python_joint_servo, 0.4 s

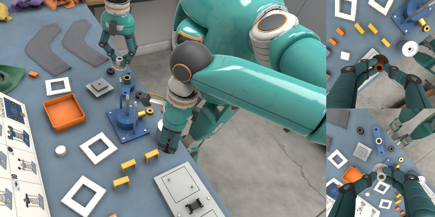R joints 112 40 -72 109 102 -91 -47, 377 5 204, -1 -1 -100, -78 63 0, 12, tips 0 -16 145, 12 12 146, -12 15 147. L joints 75 95 -51 132 -79 87 -77, 353 300 164, 0 0 -100, -70 -71 0, 11, tips 0 14 144, 12 -14 146, -12 -14 146. Torso joints 449. Base. Camera 560 542 629, -38 -55 -75, -89 45 12
right.servo_j([1.963, 0.698, -1.254, 1.902, 1.788, -1.592, -0.828])
right.gripper.move(0.012)
right.move_thumb(0.000, -0.016, 0.145)
right.move_index(0.012, 0.012, 0.146)
right.move_middle(-0.012, 0.015, 0.147)
left.servo_j([1.315, 1.652, -0.888, 2.299, -1.387, 1.522, -1.343])
left.gripper.move(0.011)
left.move_thumb(0.000, 0.014, 0.144)
left.move_index(0.012, -0.014, 0.146)
left.move_middle(-0.012, -0.014, 0.146)
torso.move(0.449)
base.move(0.000, 0.000, 0.000)

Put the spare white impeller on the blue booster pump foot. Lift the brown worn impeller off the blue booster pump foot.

right.servo_j([2.035, 0.456, -1.267, 1.633, 1.781, -1.601, -0.843])
right.gripper.move(0.000)
right.move_thumb(0.000, -0.004, 0.140)
right.move_index(0.012, 0.004, 0.143)
right.move_middle(-0.012, 0.004, 0.142)
left.servo_j([1.132, 1.890, -0.949, 2.258, -1.399, 1.301, -1.631])
left.gripper.move(0.000)
left.move_thumb(0.000, -0.006, 0.135)
left.move_index(0.012, 0.002, 0.138)
left.move_middle(-0.012, 0.002, 0.139)
